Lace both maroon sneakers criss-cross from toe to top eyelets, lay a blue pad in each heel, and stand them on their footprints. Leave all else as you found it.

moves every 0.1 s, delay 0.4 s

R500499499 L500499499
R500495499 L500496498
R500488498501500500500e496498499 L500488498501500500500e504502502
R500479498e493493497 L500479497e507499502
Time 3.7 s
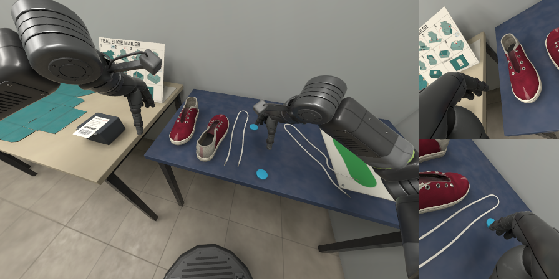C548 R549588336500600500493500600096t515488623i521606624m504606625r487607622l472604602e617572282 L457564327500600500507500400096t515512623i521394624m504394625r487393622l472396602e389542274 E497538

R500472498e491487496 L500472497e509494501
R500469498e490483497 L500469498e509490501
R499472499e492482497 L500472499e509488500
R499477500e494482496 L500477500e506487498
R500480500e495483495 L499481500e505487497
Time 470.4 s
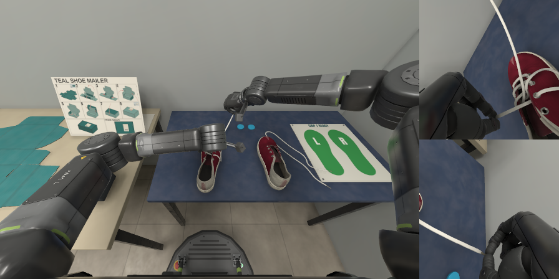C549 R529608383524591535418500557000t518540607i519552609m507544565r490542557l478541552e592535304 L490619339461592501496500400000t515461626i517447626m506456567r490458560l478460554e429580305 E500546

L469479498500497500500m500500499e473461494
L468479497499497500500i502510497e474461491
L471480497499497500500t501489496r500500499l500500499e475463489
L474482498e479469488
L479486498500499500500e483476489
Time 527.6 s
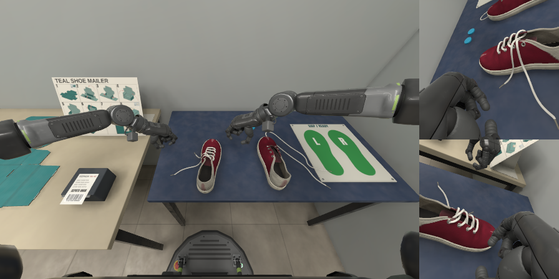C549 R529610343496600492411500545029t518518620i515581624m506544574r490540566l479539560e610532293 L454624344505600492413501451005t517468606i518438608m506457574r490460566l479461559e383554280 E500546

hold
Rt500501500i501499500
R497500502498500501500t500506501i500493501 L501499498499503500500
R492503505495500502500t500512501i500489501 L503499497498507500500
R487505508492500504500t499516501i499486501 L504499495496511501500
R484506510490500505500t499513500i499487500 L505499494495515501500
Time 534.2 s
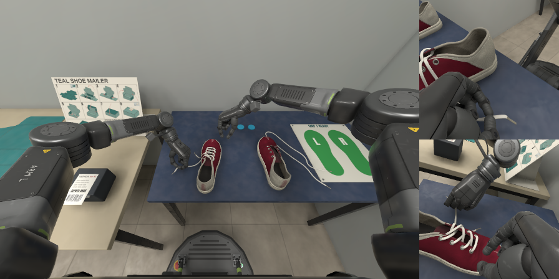C549 R518613353492595470404500526002t515534625i516559626m507543575r490540566l479539559e594549306 L466644328482591462405493530000t518462607i520449608m507456567r490458559l478459554e410569301 E500546

L501492500504481504500e485485492
L502493500504480503500e486486492
L502493500504480503500e487486492
L502492499504481503500
L501492499504481504500
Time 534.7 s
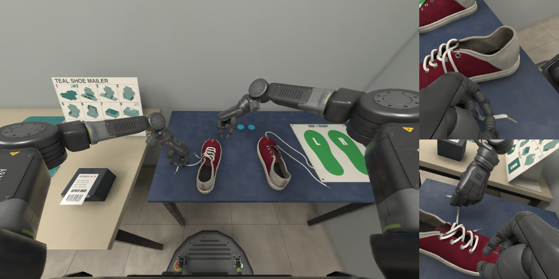C549 R518613353493595470403501524002t515534625i516559626m507543575r490540566l479539559e593549306 L467640329488592463401486496000t518462607i520449608m507456568r490458560l478459555e401564296 E500546

L502492499504480504500
L502492500504480504500
L502492499504480503500
L502492499504480503500e501478499
L502492499503480504500e502481500
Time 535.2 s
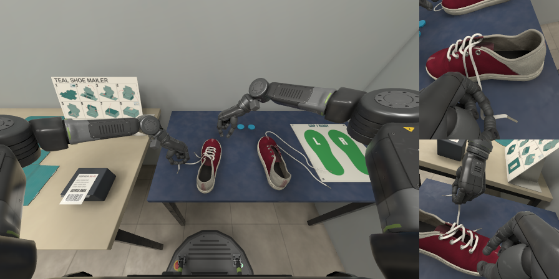C549 R518613353493595470403501524002t515534625i516559626m507543575r490540566l479539559e593549306 L468637329495594467409481462000t518462607i520449608m507456568r490458560l478459555e394556292 E500546

R500499499 L503492500503480504500e500488499
L502493499504480504500e498496498
L502492500504480504500e501495500
L502492500504480504500
L503492500504480504500
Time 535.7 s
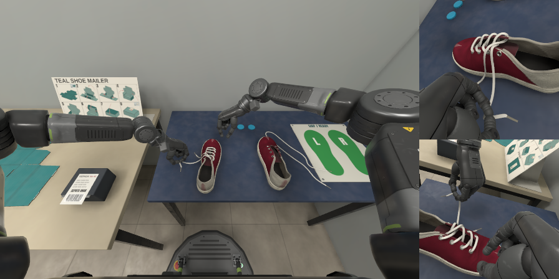C549 R518613353493595470403501524002t515534625i516559626m507543575r490540566l479539559e593549306 L469633330499596472429480433000t518462607i520449608m507456568r490458560l478459555e393546290 E500546

L503493499504480503500
L503493499504480504500
L502492500504480504500
L502492500504480504500
L502493499504480503500
